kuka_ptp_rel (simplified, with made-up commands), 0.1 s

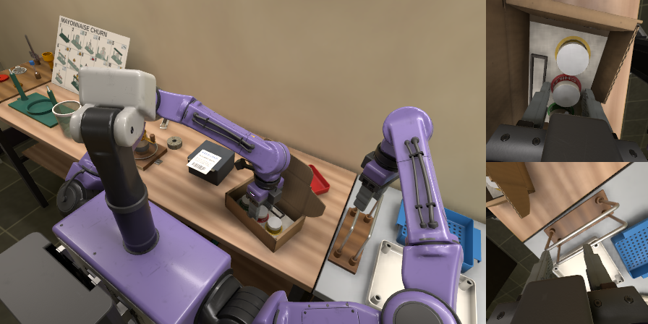R joints 162 54 44 93 -3 -135 8, 441 -343 203, 0 0 -100, 94 -35 0, 49. L joints 135 -2 71 92 -17 -88 0, 367 -106 49, 0 0 -100, -97 24 0, 50. Torso joints 574. Base. Camera -111 -313 721, 63 37 -69, 56 -83 6

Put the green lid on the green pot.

R: PTP_REL {A1 -0.08, A2 -0.12, A3 0.04, A4 -0.06, A5 0.01, A6 0.04, A7 -0.01}
L: PTP_REL {A1 1.15, A2 2.89, A3 -0.16, A4 1.22, A5 1.19, A6 -1.72, A7 -0.67}
